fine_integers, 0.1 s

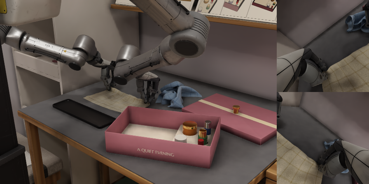R 542 -117 21, 1 0 -100, 99 -17 1, 0, tips 18 45 133, 25 59 135, 6 56 134, -11 47 60. L 581 101 22, 1 0 -100, -99 17 -1, 0, tips 18 -44 133, 25 -59 135, 6 -57 134, -11 -46 61. Base. Camera -594 -851 595, 77 52 -37, 55 -83 -3
54204,-11679,2121,24002,20187,56,0,1779,4526,13282,2533,5885,13518,608,5599,13362,-1085,4709,6031,58069,10074,2172,-20201,24017,-105,0,1761,-4430,13305,2521,-5909,13499,642,-5690,13447,-1072,-4608,6051,0,0,0

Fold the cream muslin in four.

54200,-11681,2124,24000,20185,52,1034,1579,3527,13379,2536,6692,13516,714,6713,13503,-1084,4491,6796,58074,10093,2175,-20195,24012,-124,967,1612,-3532,13352,2523,-6714,13497,642,-6647,13494,-1072,-4357,6764,-6,2,0
